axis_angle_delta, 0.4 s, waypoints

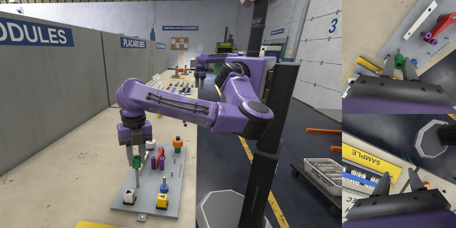R 459 -240 1032, 0 0 -100, -90 43 0, 50. L 189 670 979, 1 0 -100, -53 -85 0, 26. Base. Camera -170 977 1307, 56 -75 -35, -80 -60 2

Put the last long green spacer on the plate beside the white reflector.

right position: 0.0 0.0 0.0
left position: -0.1 0.3 -3.1; rotation: 0.41 0.17 0.90 0.6; gripper: 0.0
